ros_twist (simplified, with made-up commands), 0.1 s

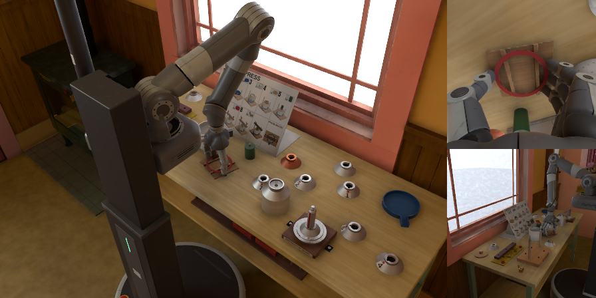R 358 55 28, 1 2 -100, 45 89 2, 107, tips 0 -66 176, 30 57 178, 0 64 178, -30 58 178. Base. Camera -563 -915 1219, 54 55 -64, 68 -73 -5

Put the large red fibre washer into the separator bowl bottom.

twist: {linear: {x: 0.006, y: -0.030, z: 0.133}, angular: {x: 0.00, y: 0.00, z: 0.00}}
gripper: {position: 0.092}
thumb: {thumb_x: 0.000, thumb_y: 0.000, thumb_z: 0.000}
index: {index_x: 0.000, index_y: 0.000, index_z: 0.000}
middle: {middle_x: 0.000, middle_y: 0.000, middle_z: 0.000}
ring: {ring_x: 0.000, ring_y: 0.000, ring_z: 0.000}
cmd_vel: {linear: {x: 0.000, y: 0.000}, angular: {z: 0.00}}
